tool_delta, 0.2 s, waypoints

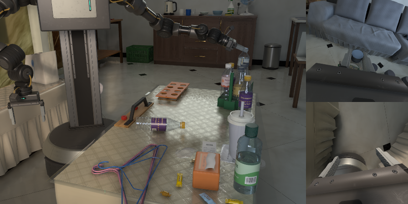R -542 484 1134, 0 100 0, -97 0 -24, 110. L 556 293 1725, 89 38 -24, -26 1 -97, 30. Base. Camera 584, 0 34 94, 100 1 0

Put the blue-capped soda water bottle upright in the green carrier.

R500500500 L501502519500504499497 B500500499
